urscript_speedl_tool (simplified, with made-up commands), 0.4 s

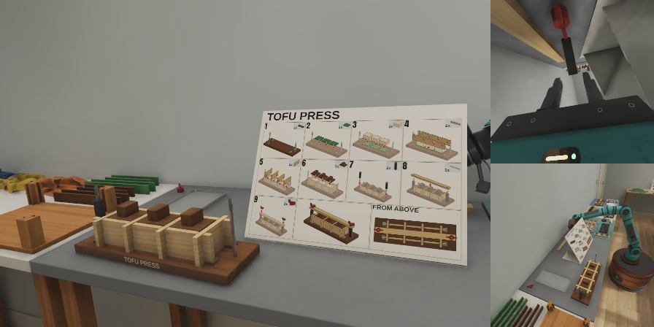R 360 240 828, -84 43 34, -37 0 -93, 40. Base. Camera 1185, -2 22 98, 100 7 0

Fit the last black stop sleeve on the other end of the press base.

speedl(in_tool([0.001, 0.003, 0.024, 0.00, -0.02, 0.00]), a=5)
rq_move(163)
set_base([0.000, 0.000, 0.000])
